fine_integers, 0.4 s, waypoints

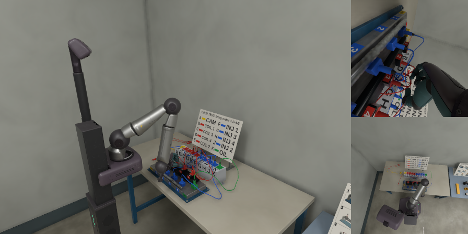R 425 -85 142, 90 -15 -40, 18 98 4, 15, tips 17 26 106, 17 68 108, 6 43 75, -10 40 66, -21 39 59. Base. Camera -355 -1091 903, 57 76 -32, 79 -61 -4
42497,-8536,14231,2074,19712,-828,1466,1727,2605,10595,1722,6806,10815,581,4335,7469,-970,4023,6578,-2136,3894,5950,0,0,0

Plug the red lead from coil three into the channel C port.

42504,-8515,14515,2071,19755,-829,1491,1722,2598,10596,1720,6695,10760,581,4361,7488,-981,3999,6462,-2083,3893,5917,18,-36,-1
